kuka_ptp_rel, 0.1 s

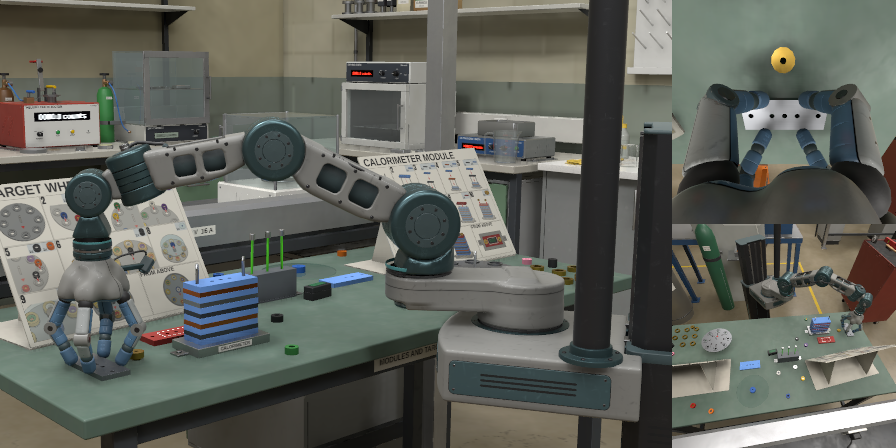R joints -13 -11 56 55 0 69 -81, 693 252 882, 0 0 -100, -26 97 0, 60, tips 0 -39 157, 39 0 157, 0 40 156, -39 0 156. Torso joints 581. Base. Camera -112 1550 1342, 30 -94 -16, -95 -30 1

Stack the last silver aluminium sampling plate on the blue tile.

PTP_REL {A1 -0.01, A2 0.01, A3 -0.35, A4 -0.05, A5 0.01, A6 0.38, A7 0.00}
GRIP(44.8)
SET_index({index_x -1.1, index_y 0.0, index_z -0.7})
SET_middle({middle_x 0.0, middle_y -2.0, middle_z 0.1})
SET_ring({ring_x 1.0, ring_y 0.0, ring_z 0.2})
